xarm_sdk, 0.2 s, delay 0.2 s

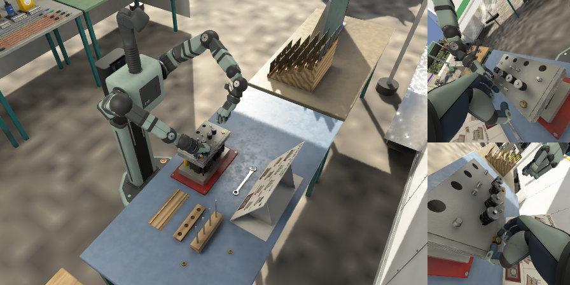R 521 -118 197, 0 -1 -100, 39 92 -1, 11, tips 14 22 91, 15 56 92, 6 37 62, -8 34 55. L 523 69 281, 0 0 -100, 21 98 0, 15, tips 14 -20 91, 14 -58 91, 5 -37 63, -8 -34 55. Base. Camera 1148 -945 1428, -38 56 -74, 84 55 -1
right.set_servo_cartesian([521.3, -118.5, 197.1, -179.6, 0.2, 157.2])
right.set_gripper_position(119)
right.move_thumb(14.3, 22.5, 90.5)
right.move_index(14.6, 55.9, 91.9)
right.move_middle(5.6, 36.9, 61.8)
right.move_ring(-8.3, 33.8, 55.3)
left.set_servo_cartesian([522.5, 68.6, 281.1, 180.0, 0.2, 167.9])
left.set_gripper_position(153)
left.move_thumb(14.1, -20.3, 90.7)
left.move_index(14.1, -58.5, 91.5)
left.move_middle(5.2, -36.5, 62.5)
left.move_ring(-8.3, -34.0, 55.2)
base.move(0.0, 0.0, 0.0)

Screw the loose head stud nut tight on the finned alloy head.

right.set_servo_cartesian([522.2, -117.3, 196.4, -179.8, -0.1, 200.0])
right.set_gripper_position(70)
right.move_thumb(14.3, 26.5, 90.5)
right.move_index(14.6, 51.8, 91.9)
right.move_middle(5.7, 36.5, 61.4)
right.move_ring(-8.2, 33.4, 54.9)
left.set_servo_cartesian([523.0, 69.4, 280.6, 180.1, 0.2, 167.9])
left.set_gripper_position(151)
left.move_thumb(13.6, -20.2, 89.9)
left.move_index(14.1, -58.5, 92.1)
left.move_middle(5.2, -36.6, 62.7)
left.move_ring(-8.3, -34.0, 54.6)
